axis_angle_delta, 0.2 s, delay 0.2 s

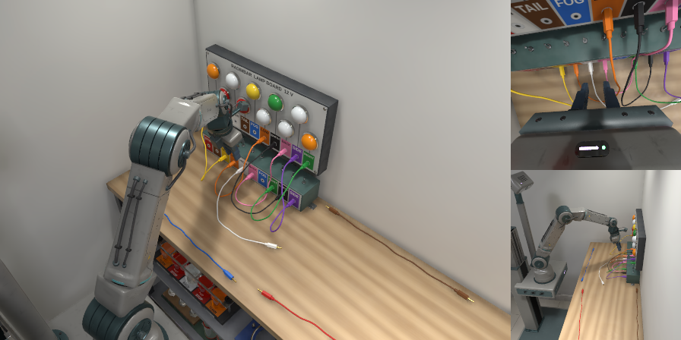R 608 226 141, 30 -1 -95, -3 -100 0, 27. Base. Camera -46 -487 960, 54 50 -68, 69 -72 1

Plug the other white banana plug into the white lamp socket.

position: -3.6 -8.3 2.3; rotation: 0.03 0.11 -0.99 18.8
